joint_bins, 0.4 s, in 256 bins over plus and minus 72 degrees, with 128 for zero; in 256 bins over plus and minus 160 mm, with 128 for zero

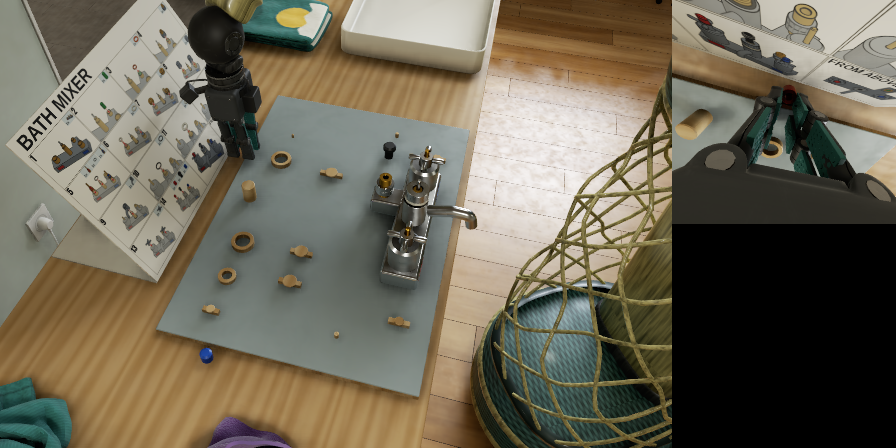R joints 103 41 38 87 -70 -49 64, 777 -358 37, -6 3 -100, -52 -85 0, 16. Torso joints 817. Camera 845 462 797, -18 -60 -78, -96 29 0

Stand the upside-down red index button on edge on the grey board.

127 137 135 129 146 122 123 1 126
